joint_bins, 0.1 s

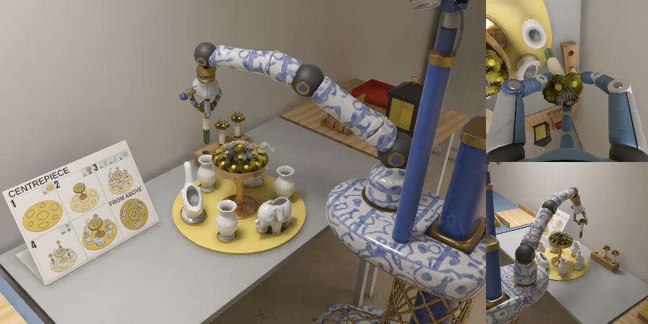R joints -25 50 -12 41 -12 78 60, 699 151 326, 29 -27 -92, 70 -59 40, 49, tips 0 -32 146, 29 16 146, -28 16 146. Torso joints 580. Base. Camera -444 1310 1130, 54 -65 -53, -76 -65 1

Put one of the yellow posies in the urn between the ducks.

125 129 127 130 128 128 135 83 128 128 128 128 128 128 128 128 128 128 128 128 128
